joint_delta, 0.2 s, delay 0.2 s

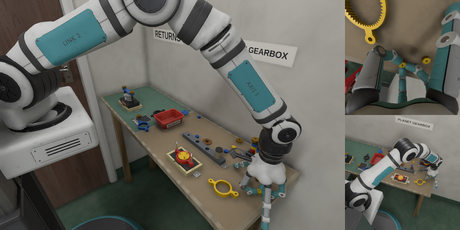R joints 39 57 82 0 41 -7, 538 -383 -1, 0 0 -100, 85 -52 0, 11, tips 0 -13 132, 109 -36 133, 8 11 132, -8 11 132, -108 -35 134. Torso joints 706. Base. Camera 106 -549 511, 49 72 -50, 82 -57 -2

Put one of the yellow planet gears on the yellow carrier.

R499478512501510498489t500506496i492503507m497495496r503496497l510503507 B500500500
